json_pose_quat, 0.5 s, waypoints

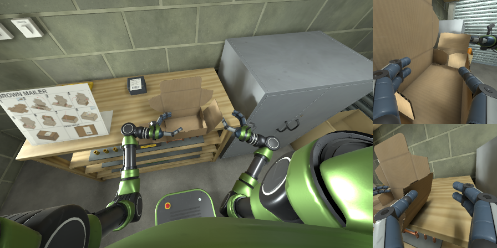R 481 -316 119, 93 36 8, 37 -93 -9, 69, tips 0 -44 146, 12 43 147, -12 43 146. L 517 -15 90, 42 -91 -5, -91 -42 -7, 95, tips 0 57 146, 12 -55 147, -12 -56 147. Base. Head -10 57. Camera 99 -12 694, 54 -9 -84, -17 -99 0
{"right": {"position": [0.481, -0.316, 0.119], "rotation": [0.168, -0.670, -0.096, -0.716], "gripper": 0.069, "thumb": [0.000, -0.044, 0.146], "index": [0.012, 0.043, 0.147], "middle": [-0.012, 0.043, 0.146]}, "left": {"position": [0.517, -0.015, 0.090], "rotation": [0.348, 0.596, -0.412, 0.595], "gripper": 0.095, "thumb": [0.000, 0.057, 0.146], "index": [0.012, -0.055, 0.147], "middle": [-0.012, -0.056, 0.147]}, "base": [0.000, 0.000, 0.000], "head": [-0.171, 0.989]}

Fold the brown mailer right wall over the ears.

{"right": {"position": [0.495, -0.232, 0.134], "rotation": [0.298, -0.740, -0.065, -0.599], "gripper": 0.071, "thumb": [0.000, -0.045, 0.145], "middle": [-0.012, 0.043, 0.147]}, "left": {"position": [0.518, -0.016, 0.083], "rotation": [0.350, 0.587, -0.409, 0.605], "thumb": [0.000, 0.057, 0.145], "index": [0.012, -0.056, 0.146], "middle": [-0.012, -0.055, 0.147]}}
